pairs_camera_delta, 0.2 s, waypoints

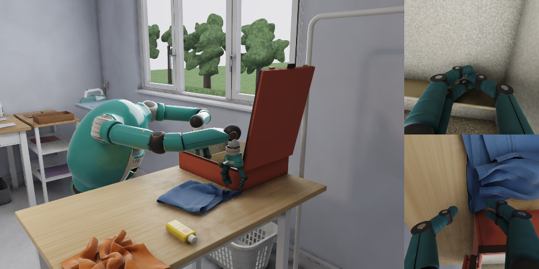R 139 212 1438, 7 94 34, -70 -20 69, 50, tips 0 -34 146, 12 33 147, -12 33 147. L 11 162 1773, 17 98 11, -69 20 -69, 0, tips 0 1 141, 12 -6 146, -12 7 140. Base. Camera 624, -1 -97 -25

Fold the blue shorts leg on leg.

R: position x=+0 y=+2 z=+1 grip=-1 thumb thumb_x=+0 thumb_y=+0 thumb_z=+0 index index_x=+0 index_y=+0 index_z=+0 middle middle_x=+0 middle_y=+0 middle_z=+0 | L: position x=+0 y=+0 z=+0 rotation rx=-0.1 ry=-0.1 rz=-0.1 grip=+1 thumb thumb_x=+0 thumb_y=+5 thumb_z=+3 index index_x=+0 index_y=+1 index_z=+0 middle middle_x=+0 middle_y=-13 middle_z=+7 | base forward=+0 left=+0 turn_left=+0.0
